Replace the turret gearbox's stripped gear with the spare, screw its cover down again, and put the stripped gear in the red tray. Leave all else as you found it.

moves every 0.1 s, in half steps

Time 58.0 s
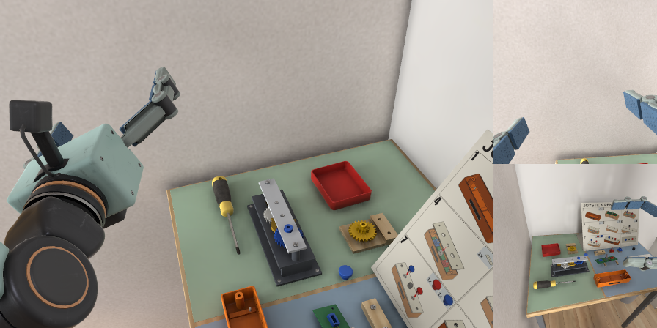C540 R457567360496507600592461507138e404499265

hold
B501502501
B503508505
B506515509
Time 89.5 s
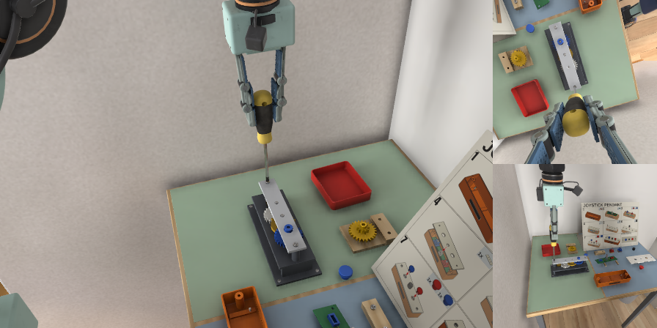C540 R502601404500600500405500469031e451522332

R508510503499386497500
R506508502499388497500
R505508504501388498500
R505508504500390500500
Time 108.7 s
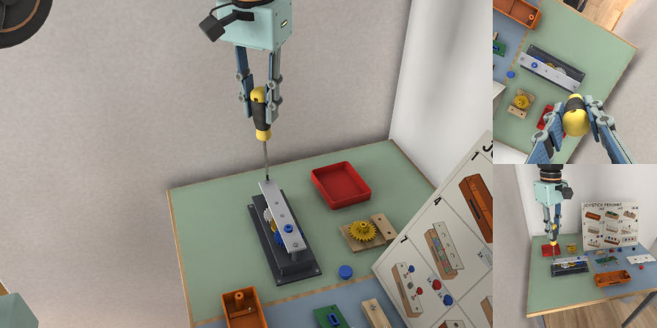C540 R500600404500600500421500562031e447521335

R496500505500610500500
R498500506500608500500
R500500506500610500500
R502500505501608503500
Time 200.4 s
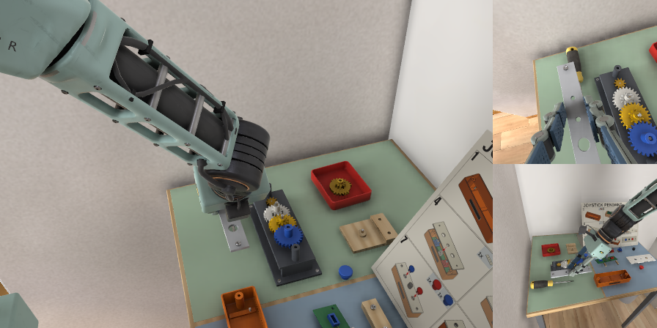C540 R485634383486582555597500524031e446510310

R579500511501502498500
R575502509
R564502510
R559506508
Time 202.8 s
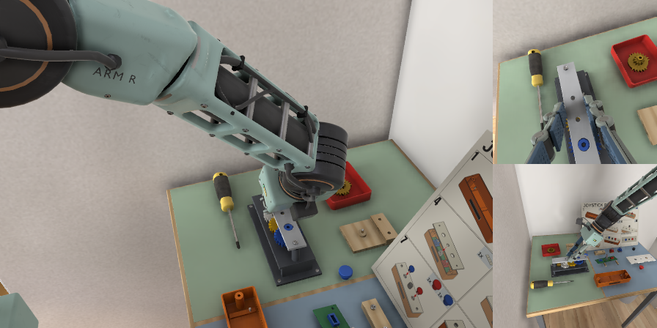C540 R506638385487582556597500523031e460521314

R500508500
R500506500
hold
hold
R500502500
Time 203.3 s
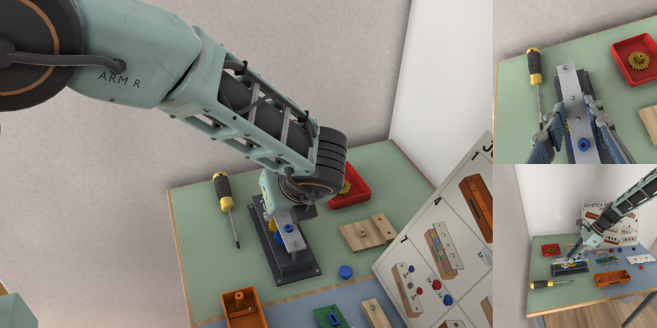C540 R506640385487582556597500523031e461521314

R500502500500500500519
hold
hold
hold
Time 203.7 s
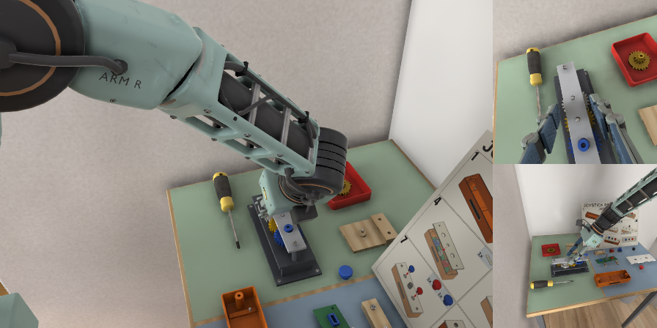C540 R506640385487582556597500523050e461521314

R500498500
hold
R500498500
R500492500
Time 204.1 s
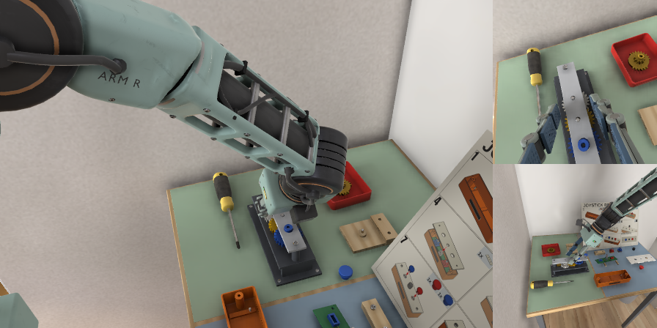C540 R506640385487582556597500523050e461521314

R498482499
R497468501501496498500
R496458505500490494510
R492460512498476482500
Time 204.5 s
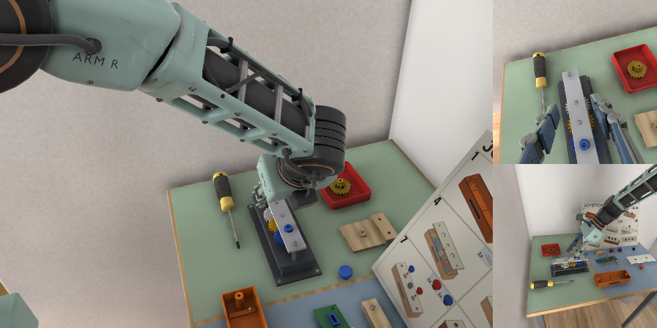C540 R506632386487583555596496529057e457518313

R483470517497458473500
R476486526496440463500
R472498532494428456500
R469502536496420452500
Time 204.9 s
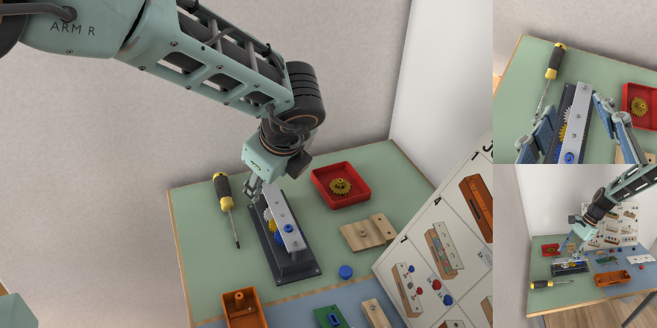C540 R501630391488588547573476564060e453516316

R469504534495418454500
R469504534494416458500
R469504536490416461500
R469504536490414463500
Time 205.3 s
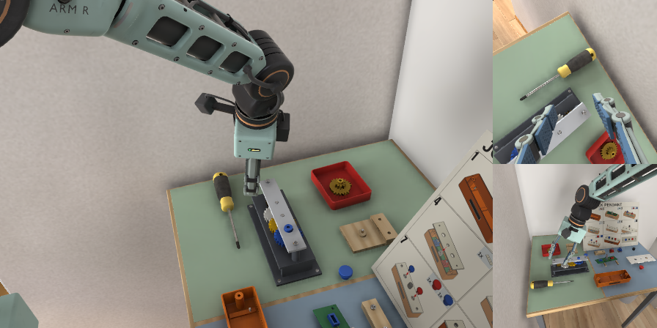C540 R494630400492594533501467594060e450516322

R469504536490412467500
R469504536489412471500
R469504536488410473500
R467504535490408475500
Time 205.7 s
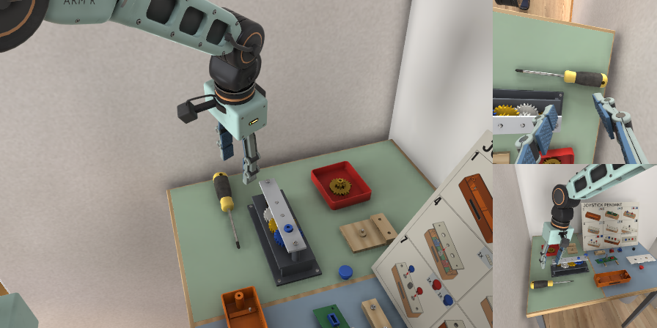C540 R487631408494598520434482573060e449519329

R467504533488408479500
R469504534487410483500
R469504534486410485500
R472504531488416487500
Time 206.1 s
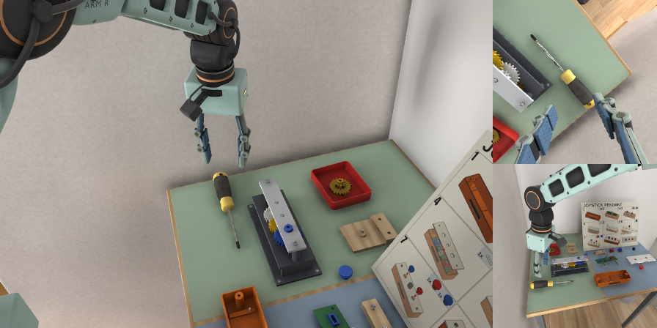C540 R481632415498600507401497514060e450524336

R476502526488428492500
R483502519491448495500
R489502513495468496500
hold
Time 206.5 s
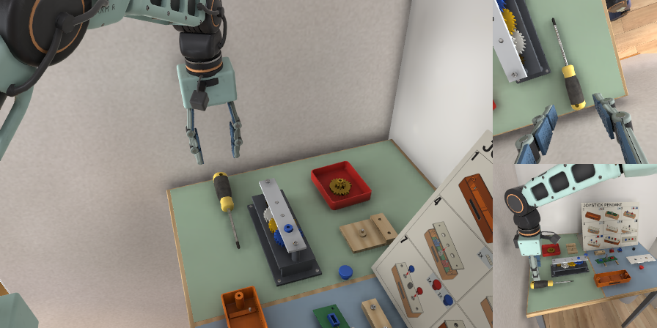C540 R477632419500600500402500479060e450528342

R499500502500498500500
R500500500500500500500
hold
R500502500
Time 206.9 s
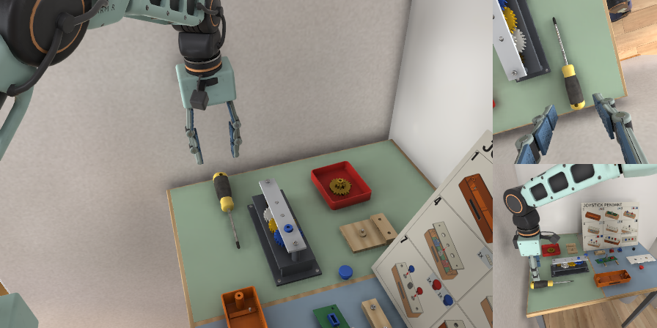C540 R477632419500600500402500479060e450528342

R500512500
R501526498
R503548499
R503564499
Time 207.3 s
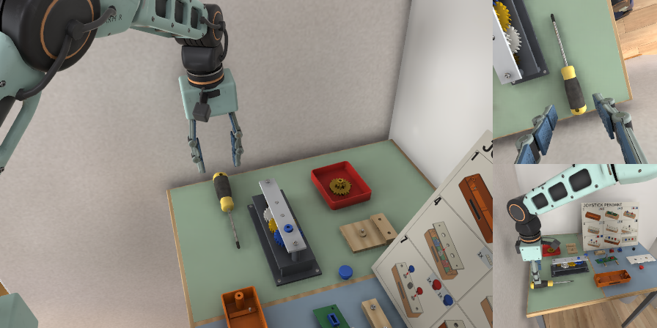C540 R477640419500600500402500479060e451530344

R502568501500498500500
R500562500
R500550500
R500540500
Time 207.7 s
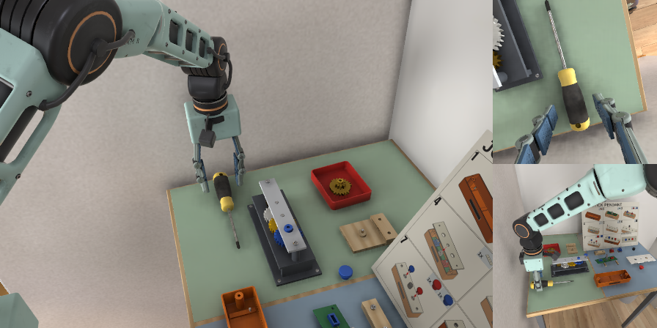C540 R478653419500600500402500478060e454536347

R500526500
R500516500
hold
hold
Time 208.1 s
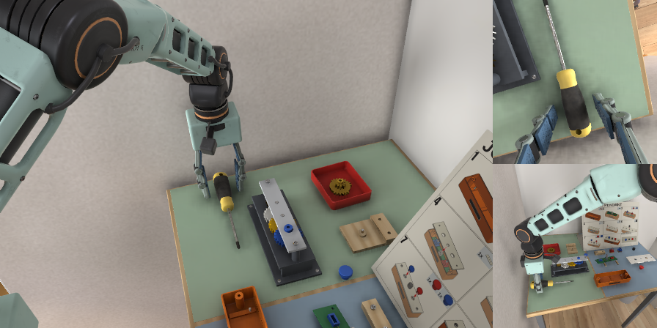C540 R478656419500600500402500478060e455538349

R500500500500500500466
hold
hold
hold
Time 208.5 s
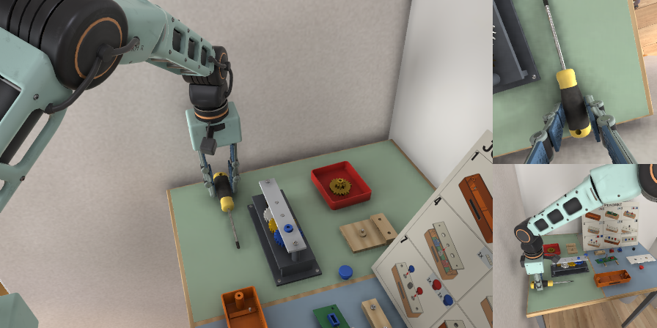C540 R477656419500600500402500478033e455538349

hold
hold
R500500500500500500492
hold
hold
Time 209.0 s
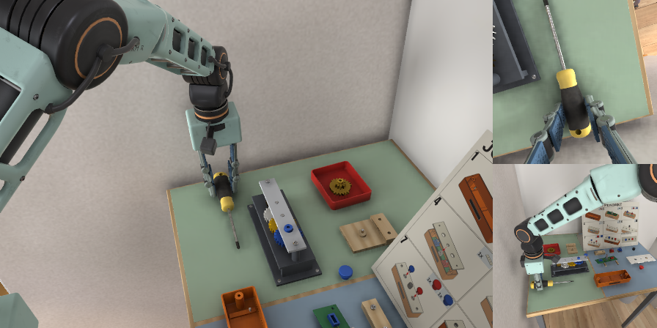C540 R478656419500600500402500478032e455538349

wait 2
R500490500
R501478498
R501458496504500501500
R503444492509498505500
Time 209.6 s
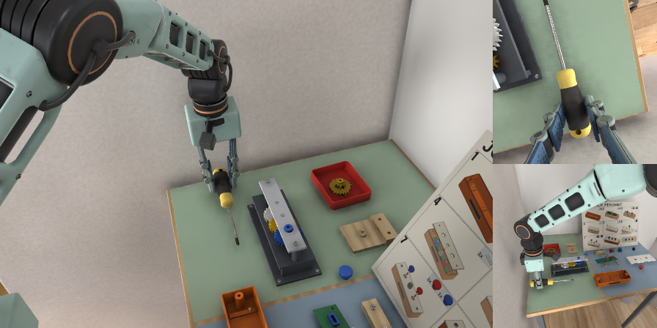C540 R478653418500600500402500478032e454535346

R505430480520496509500
R507424468531494515500
R509422461538494518500
R510426459541494521500
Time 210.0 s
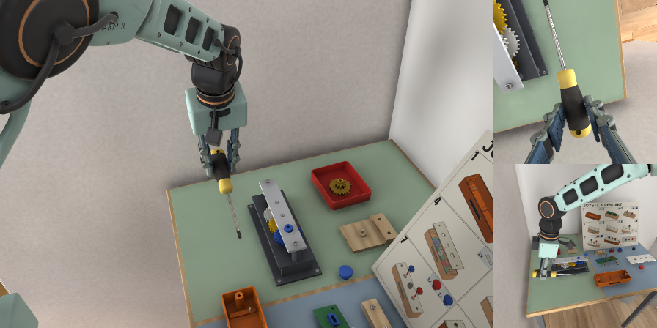C540 R479635413491597523403497474032e457523326

R510432459545492522500
R513438458546492520500
R513448458546492520500
R511452457547492518500
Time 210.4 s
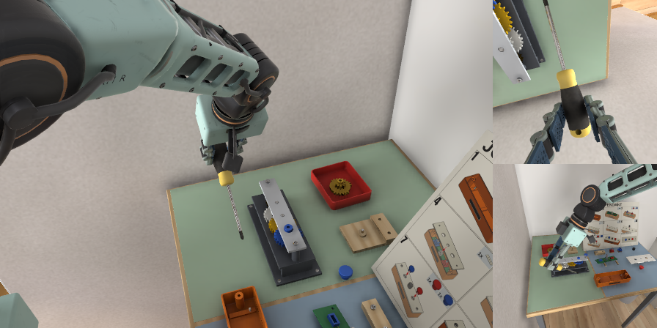C540 R481623405478585549405494469032e464521298

R513456456548494519500
R511460457548494519500
R513472458548494519500
R513486458549496517500
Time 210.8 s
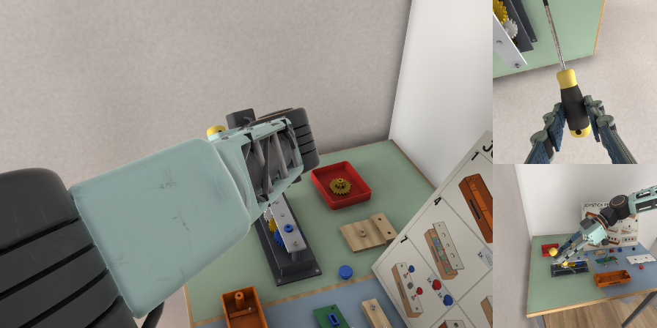C540 R483614394465555576408495462032e475538268

R513506456549496517500
R513520456548496515500
R510528465540498514500
R505532474528500510500
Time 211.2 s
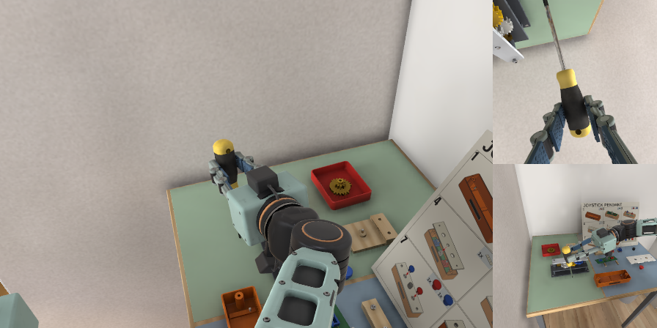C540 R485617385459521589409499459032e480571248

R503532484515500505500
R502530494506500502500
R501522498
R500512500
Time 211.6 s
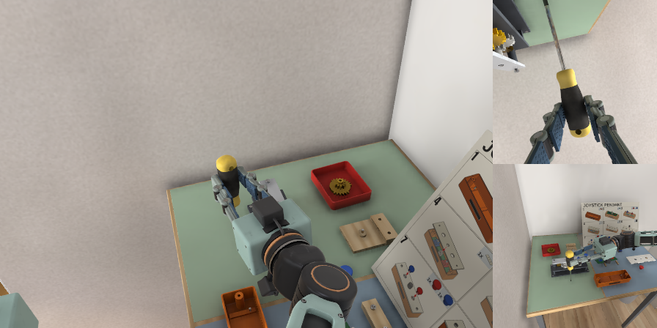C540 R485623383459513590409500459032e480583245

R500510500
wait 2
R503512499
R505516493496500499500
R512516479491500497500
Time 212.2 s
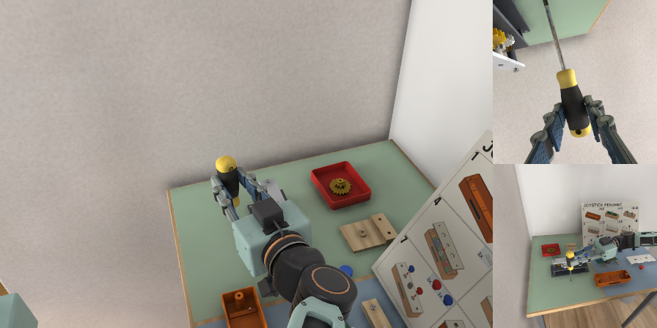C540 R485623383459512590409501458032e480584245

R521518465483500494500
R525518458474502489500
R525520460465502484500
R516518474460500480500
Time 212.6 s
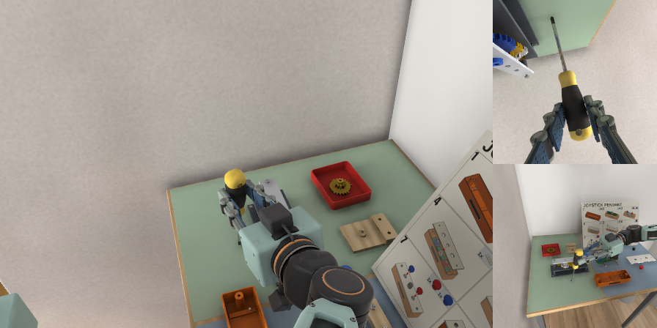C540 R489623374460527587409500458032e477570243

R508514488457500479500
R503512499457502479504
R499510504457502479500
R498512506458500481500
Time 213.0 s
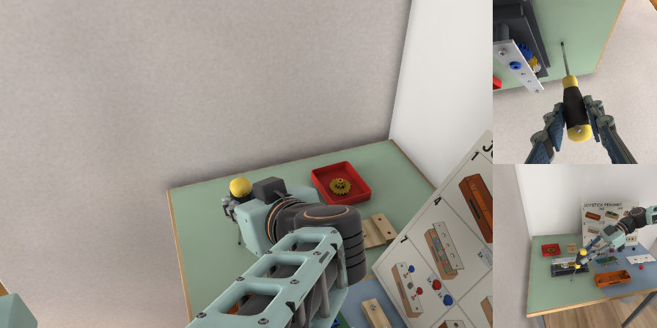C540 R490623372466556575409500458032e472544254

R495512509458500481500
R495514507458500481500
R495516507457500479500
R495516509457500479500
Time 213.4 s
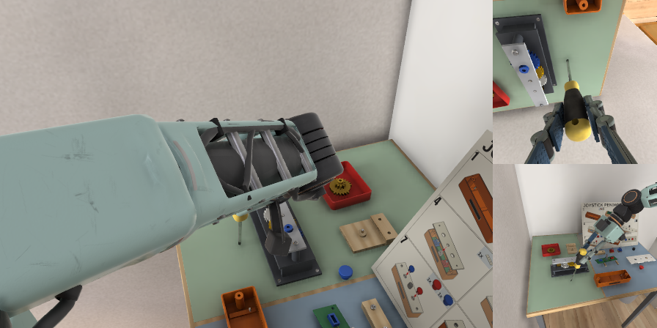C540 R490622373474579556409500458031e464524272

R493516508456500480500
R493516508456500480500
R495516507458500481500
R495514507465500484500
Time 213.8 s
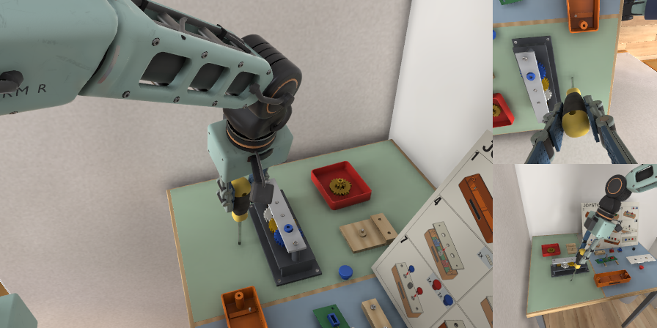C540 R490622374486595529409500458031e454514292

R496514505475502487500
R497506503486500493500
R497496503
R497476501498500499500
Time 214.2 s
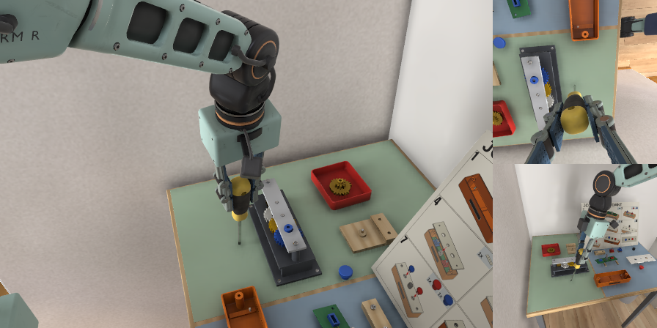C540 R489621375491598518409499458031e451512298

R498452499
R499436502
R502432505499496497504
R510436514498480495500
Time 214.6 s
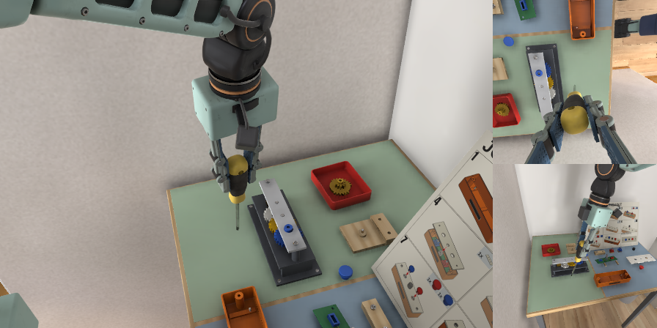C540 R490609375492598518410501457031e445509297

R514446526498462493500
R525458543495440490500
R533468556495422485500
R536474566493412483500
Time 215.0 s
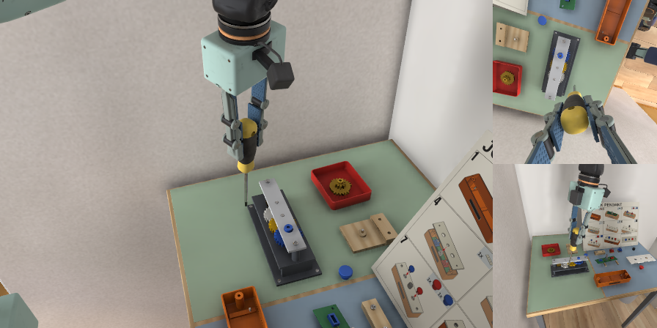C540 R495599384493599511436504423031e453514303

R538476566493408485500
R536478561492414487500
R532482554493426489500
R521486537496448492500
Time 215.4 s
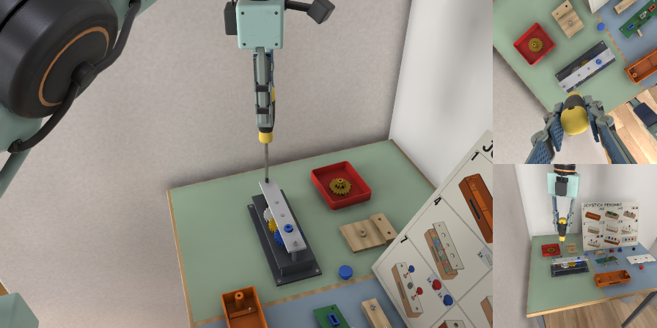C540 R503594397498600501495501400031e464525317

R513492524497466497500
R507496511499484497500
hold
hold
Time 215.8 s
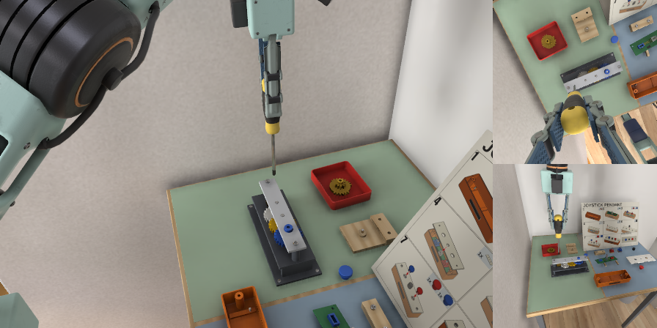C540 R505593400500600500511500401031e465528322

hold
hold
R495508509
R492518518
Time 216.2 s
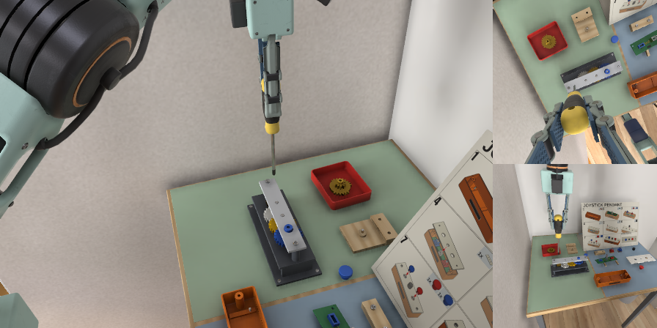C540 R504594401500600500511500401031e465528322

R490526524
R488528523
R488526517
R493522508
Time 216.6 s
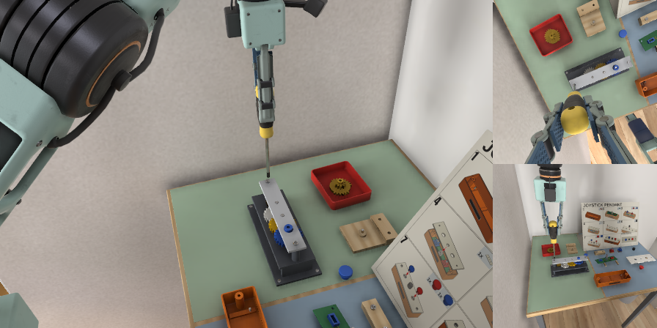C540 R502599405500600500511500401031e465530325

R497516501
R500510500
R500506500
hold
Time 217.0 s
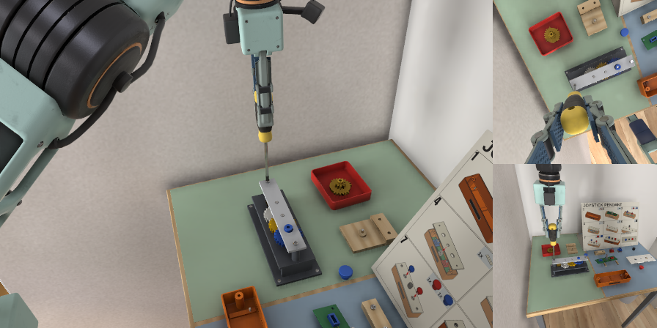C540 R501601406500600500511500401031e466531325

hold
R499508502500544500500e500500500
R499510502499590502500
R499510502501606503500
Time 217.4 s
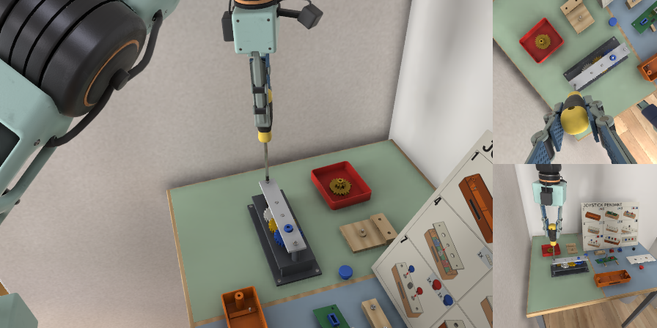C540 R501601406500600500478500402031e465530326

R499510502501606503500
R499510502500608500500
R499510504499608502500
R499510502499608502500
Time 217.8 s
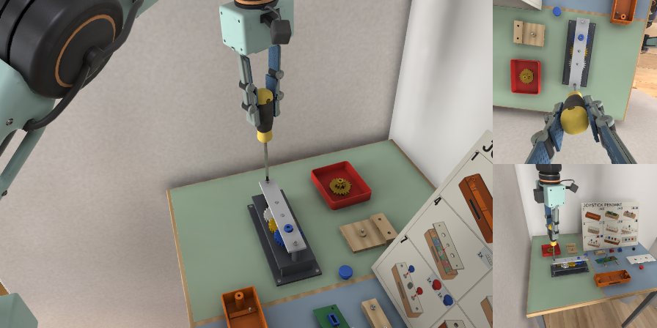C540 R501601406500600500414500449031e461527328

R499510502500608500500
R497512501502608501500
R499512502499608502500
R499512502499608502500
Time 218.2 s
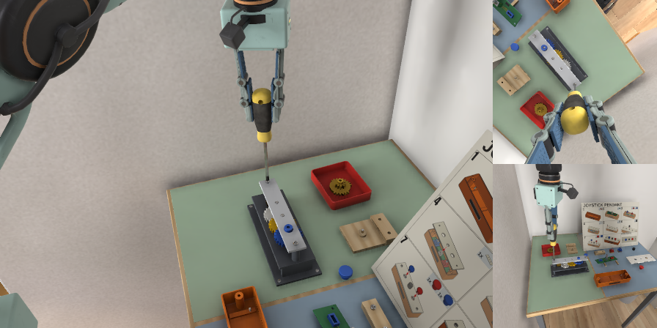C540 R501601406501600500404501527031e456525330

R497512503499606502500e490498509
R497512503501606503500
R499512502501608503500
R499512504501608503500
